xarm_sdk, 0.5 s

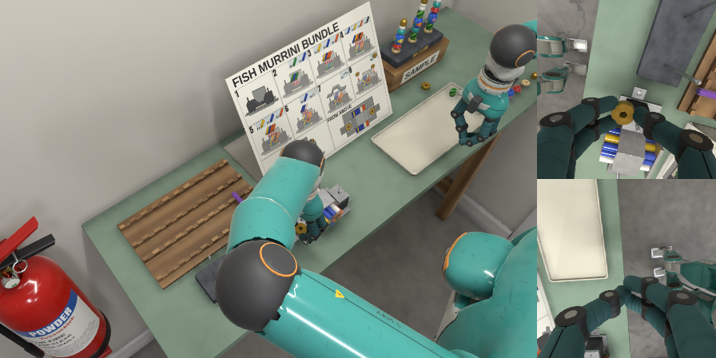R 320 -280 174, 0 0 -100, -99 14 0, 0, tips 0 -3 145, 12 5 146, -12 5 146. L 451 95 99, 0 -6 -100, 99 10 0, 14, tips 0 15 145, 12 -17 146, -12 -17 146. Base. Camera 176 468 933, 40 -41 -82, -72 -70 0
right.set_servo_cartesian([320.4, -279.7, 173.8, 180.0, -0.1, -98.0])
right.set_gripper_position(0)
right.move_thumb(0.0, -3.5, 144.6)
right.move_index(11.5, 5.0, 146.0)
right.move_middle(-11.5, 4.8, 146.5)
left.set_servo_cartesian([450.5, 95.4, 99.3, -179.8, 3.4, 96.0])
left.set_gripper_position(97)
left.move_thumb(0.0, 14.7, 144.8)
left.move_index(11.5, -16.9, 146.3)
left.move_middle(-11.5, -16.8, 145.9)
base.move(0.0, 0.0, 0.0)

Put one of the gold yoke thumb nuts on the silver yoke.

right.set_servo_cartesian([320.2, -279.7, 173.6, 180.0, -0.1, -98.0])
right.move_thumb(0.0, -1.4, 144.3)
right.move_index(11.5, 3.5, 145.1)
right.move_middle(-11.5, 3.4, 146.0)
left.set_servo_cartesian([477.7, 63.6, 103.2, -179.7, 3.9, 83.9])
left.set_gripper_position(3)
left.move_thumb(0.0, 0.8, 138.5)
left.move_index(11.5, -4.5, 141.7)
left.move_middle(-11.5, -6.4, 142.1)
